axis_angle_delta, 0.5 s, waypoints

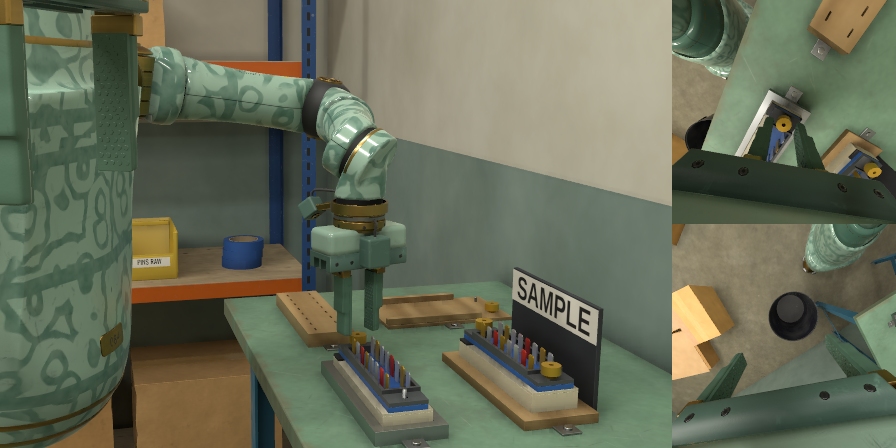R 341 -482 337, 0 0 -100, 0 100 0, 110. L 414 136 71, 0 0 -100, 77 64 0, 30. Base. Camera 528 -878 384, -14 97 -18, 99 14 1

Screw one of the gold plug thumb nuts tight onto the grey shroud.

right position: 0.0 0.0 0.0
left position: 0.0 0.0 -0.9; rotation: -0.01 0.03 1.00 8.4
